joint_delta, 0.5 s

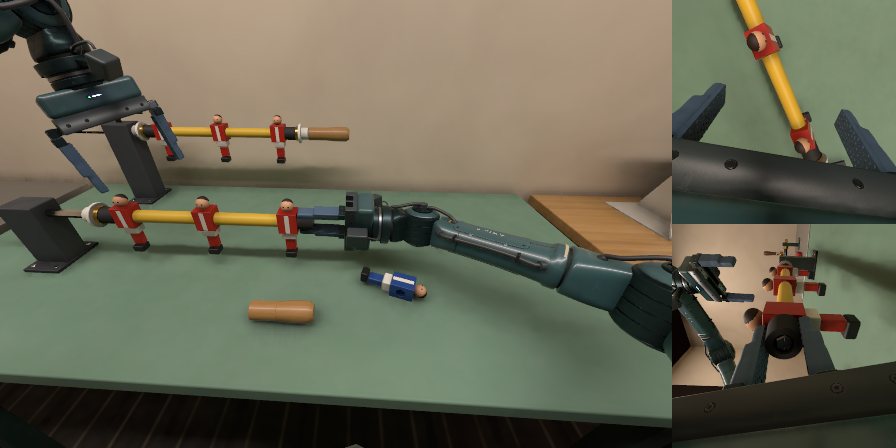R joints 78 27 -87 82 -4 35 -23, 515 88 115, 0 100 1, 26 1 -96, 31. L joints 137 49 -125 71 -53 96 -109, 500 350 219, 5 -21 -98, -80 58 -17, 110. Torso joints 245. Base. Head 4 33. Camera 118 6 372, 83 5 -55, 7 -100 0

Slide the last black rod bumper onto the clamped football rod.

R495467505483498484498519 B500500500 E500499
